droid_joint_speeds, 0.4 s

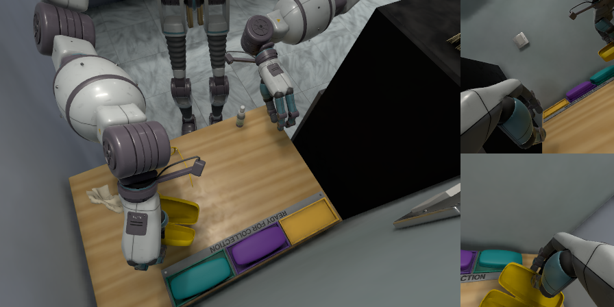R joints 50 16 -37 79 9 -79 45, 839 -122 164, 1 -1 -100, 97 -24 1, 3, tips 22 45 151, 33 68 154, 8 69 153. L joints 24 51 -62 126 -36 -84 92, 529 222 136, 54 18 -82, -78 -27 -57, 32, tips 21 -32 153, 34 -84 155, 9 -84 154. Torso joints 562. Base. Camera 908 -6 743, -42 10 -90, 11 99 6

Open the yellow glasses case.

[-0.02, 0.10, -0.13, 0.12, 0.61, 0.35, -0.89, 1.00, -0.004, -0.002, 0.001, 0.000, 0.000, 0.000, 0.000, 0.000, 0.000, 0.00, 0.00, 0.00, 0.00, 0.00, 0.00, 0.00, 0.73, 0.000, 0.000, 0.000, 0.000, 0.000, 0.000, 0.000, 0.000, 0.000, 0.000, 0.000, 0.000, 0.000]
